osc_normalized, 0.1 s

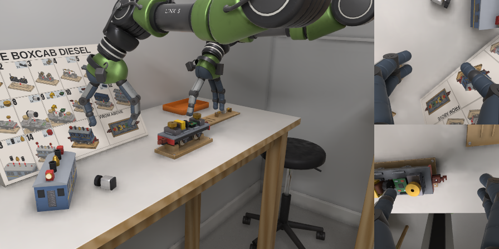R 553 -88 93, 0 9 -100, -3 -100 -9, 126, tips 0 -72 145, 12 71 146, -12 71 146. L 609 211 118, -5 -1 -100, 82 58 -5, 74, tips 0 46 146, 12 -46 147, -12 -46 147. Base. Camera 26 689 351, 58 -76 -31, -79 -61 2

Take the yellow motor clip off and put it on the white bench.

[0.000, 0.000, 0.000, 0.000, 0.000, 0.000, -1.00, 0.000, 0.000, 0.000, 0.000, 0.000, 0.000, 0.000, 0.000, 0.000, -0.047, -0.163, -0.008, -0.006, 0.000, -0.086, -0.17, 0.000, 0.000, 0.000, 0.000, 0.000, 0.000, 0.000, 0.000, 0.000, 0.000, 0.000, 0.000]
